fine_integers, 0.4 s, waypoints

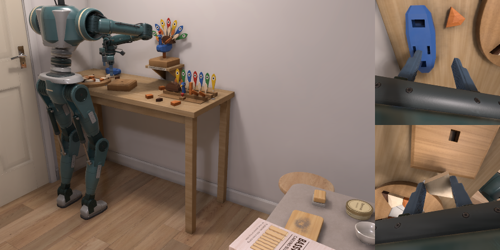R 294 -94 95, -1 -1 -100, -70 -71 1, 45. L 517 161 91, -1 0 -100, -97 26 1, 56. Base. Camera -1414 -1844 643, 78 52 -36, 56 -83 0
29384,-9353,9486,28970,-11847,-84,4532,51685,16082,9115,19084,-24912,-78,5621,0,0,0

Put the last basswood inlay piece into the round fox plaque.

29367,1107,8661,28922,-12236,-95,4258,51669,16076,9136,19082,-24910,-72,5621,1,5,-1
